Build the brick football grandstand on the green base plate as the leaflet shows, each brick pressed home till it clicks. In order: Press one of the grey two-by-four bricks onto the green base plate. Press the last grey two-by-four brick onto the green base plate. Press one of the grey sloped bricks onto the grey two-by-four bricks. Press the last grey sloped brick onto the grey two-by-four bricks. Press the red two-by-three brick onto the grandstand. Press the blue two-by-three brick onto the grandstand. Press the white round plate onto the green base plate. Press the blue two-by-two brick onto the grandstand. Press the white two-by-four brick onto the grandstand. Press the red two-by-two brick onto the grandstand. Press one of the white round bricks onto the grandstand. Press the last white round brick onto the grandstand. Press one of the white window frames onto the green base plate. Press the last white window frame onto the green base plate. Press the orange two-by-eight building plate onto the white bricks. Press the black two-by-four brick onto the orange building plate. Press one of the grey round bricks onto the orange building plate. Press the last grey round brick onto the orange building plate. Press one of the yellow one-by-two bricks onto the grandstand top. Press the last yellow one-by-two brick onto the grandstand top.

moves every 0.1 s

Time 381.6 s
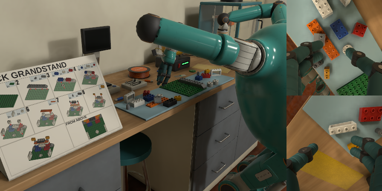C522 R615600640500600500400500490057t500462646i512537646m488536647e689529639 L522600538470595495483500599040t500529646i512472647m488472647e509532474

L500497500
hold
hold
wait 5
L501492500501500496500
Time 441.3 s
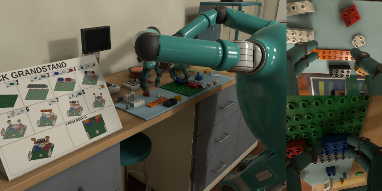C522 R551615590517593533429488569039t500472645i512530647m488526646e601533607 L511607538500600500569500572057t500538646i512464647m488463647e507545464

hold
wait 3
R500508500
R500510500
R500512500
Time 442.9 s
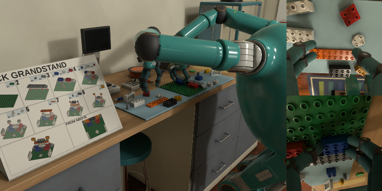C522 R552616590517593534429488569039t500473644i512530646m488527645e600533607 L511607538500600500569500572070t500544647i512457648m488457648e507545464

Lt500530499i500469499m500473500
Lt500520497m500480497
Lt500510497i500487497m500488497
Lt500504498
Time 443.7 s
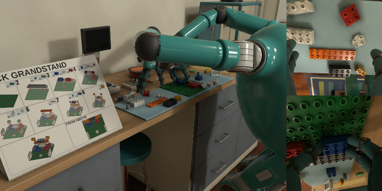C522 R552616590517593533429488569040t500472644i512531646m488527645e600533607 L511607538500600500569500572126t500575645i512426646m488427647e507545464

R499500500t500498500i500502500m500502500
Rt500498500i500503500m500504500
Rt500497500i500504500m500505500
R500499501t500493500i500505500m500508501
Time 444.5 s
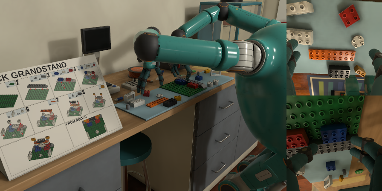C522 R555609593515594529429490569057t500462645i512536647m488536646e607528613 L512608539500600500569500572121t500570646i512432647m488432647e507546465

R541484535487498507500i500497500m500497500e562484550 L517514519500501501500t500490500i500511500m500511500
R545491538485499507500t500512498i500491499m500491499 L521516522t500493500i500511500m500511500
R544499537485499506500t500503500i500498500m500498500 L519514520t500495500i500512500m500511500
R539504533487499506500t500511498i500491499m500491499 L513509514t500495500i500511500m500511500
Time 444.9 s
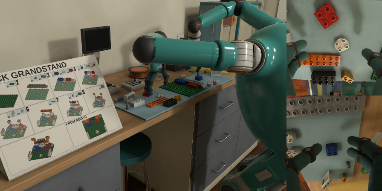C522 R573604609504599509428497569042t500471645i512530646m488530646e635525634 L520614548499600500570500572095t500558646i512446647m488446647e505550475

R529509524491499504500t500497501i500501501m500502501 L506505507t500494500i500511498m500511499
R517510514495499502500t500496501 Lt500493500i500512493m500511494
R507507506 Lt500492500i500512488m500512489
R502503502499500500500i500502500 Lt500491498i500512486m500512485
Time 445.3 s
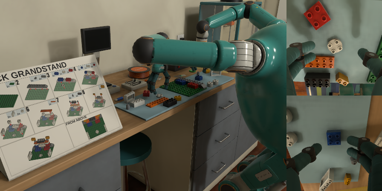C522 R581608616500600500427500568045t500468645i512531647m488531647e649529640 L521615549499600500570500572072t500550646i512462640m488461642e505551477

Lt500491495i500511490m500511489
R500500500 Lt500491491i500504495m500503494
Lt500490488i500503498m500503498
Lt500488489i500502500m500502500
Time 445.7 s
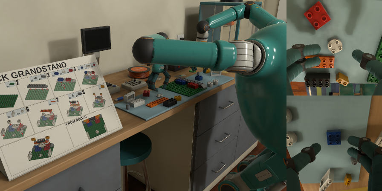C522 R581608616500600499427500568047t500467646i512531647m488532647e650529640 L521615549499600500570500572050t500538637i512471631m488470631e505551477

Lt500491494i500501500m500501500
Lt500497503i500504499m500504499
Lt500506504i500501500m500501500
Lt500501498
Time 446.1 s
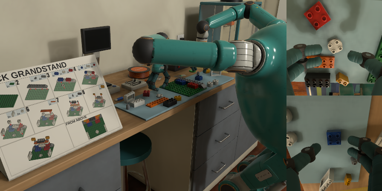C522 R581608616500600500427500568047t500467646i512531647m488532647e650529640 L521615549499600500570500572042t500532634i512474630m488473630e505551477

Lt500498495
Lt500496496i500499500
Lt500497498
hold
hold
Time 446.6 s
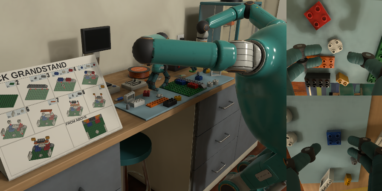C522 R581608616500600500427500568047t500467646i512531647m488532647e650529640 L521615549499600500570500572039t500529629i512473630m488473631e505551477

hold
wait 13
Rt500502500i500498500m500498500 L501507501499500499500
Rt500506499i500495499m500496499 L502514501
Rt500502500i500498500m500498500 L502519501e499505501
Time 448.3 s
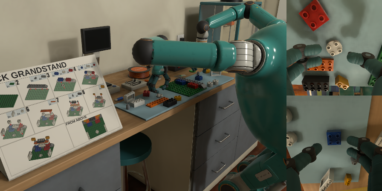C522 R581608616500600500427500568041t500471645i512529646m488529646e650529640 L522619550500600499570500572039t500529629i512473630m488473631e505552478

Rt500505499i500496499m500496499e500497499 L501519500
Rt500499500i500500501m500499500 L500515500
L500510500t500496500i500504500m500504500
Ri500501500 L500506500t500495500i500505500m500505500
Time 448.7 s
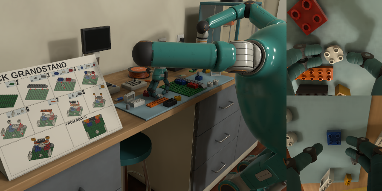C522 R581608616500600500427500568040t500471645i512528647m488528646e649528640 L522625550500600499570500572036t500527629i512474630m488474631e505554478

Lm500505500
Rm500501500 Lt500497500i500505500m500505500
Lt500498500i500505500m500505500
Lt500498500i500505500m500505500
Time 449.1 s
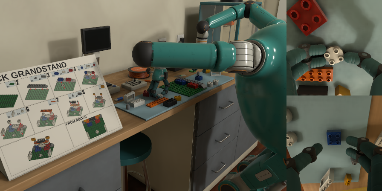C522 R581608616500600500427500568041t500470645i512528646m488529646e649528640 L522625550500600499570500572027t500523629i512480630m488480631e505555478

Lt500497500i500505500m500505500
Lt500501500i500501500m500501500
Lt500499499i500501499m500501499
Lt500497498i500502499m500503498
Lt500495497i500503498m500504498
hold
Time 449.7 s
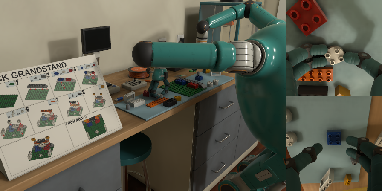C522 R581608616500600500427500568041t500470645i512528646m488529646e649528640 L522625550500600499570500572024t500523629i512482630m488481630e505555478

Lt500494498i500504498m500505498
Lt500495499i500504499
hold
hold
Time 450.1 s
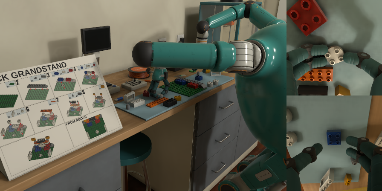C522 R581608616500600500427500568041t500470645i512528646m488529646e649528640 L522625550500600499570500572023t500522629i512483630m488481631e505555478

L504492504500502500500t500493497i500505498m500507497
L511484509500507500500m500508497
L523483521500515500500t500492497i500506498
L535487531500522500500m500508497
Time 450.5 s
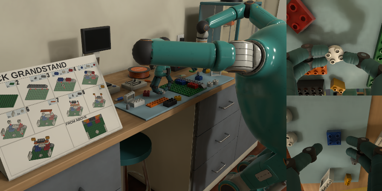C522 R581608616500600500427500568041t500470645i512528646m488529646e649528640 L527620554500600500577500563023t500522629i512483630m488481631e505554484

L540493536500525500500
L538498534500524500500
L529501526501519500500
L520501517501513500500e506500522
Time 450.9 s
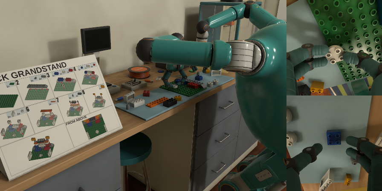C522 R581608616500600500427500568041t500470645i512528646m488529646e649528640 L542618568500600500594500534023t500522630i512484630m488482631e507556503

L510501508500506500500
L503500503500502500500
hold
hold
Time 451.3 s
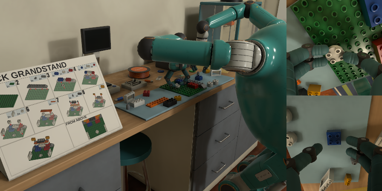C522 R581608616500600500427500568041t500470645i512528646m488529646e649528640 L545618571500600500596500528023t500522630i512484630m488482631e508556506

hold
L501505500497498493500
L502509501494497488500
L501509501495498491500
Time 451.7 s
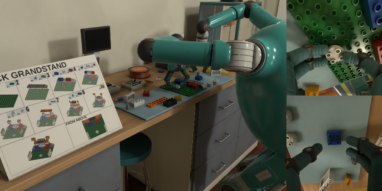C522 R581608616500600500427500568041t500470645i512528646m488529646e649528640 L545620571509599496595493531023t500522630i512484630m488482631e508558506

L500506501
L500503501
L500501501
L499501500
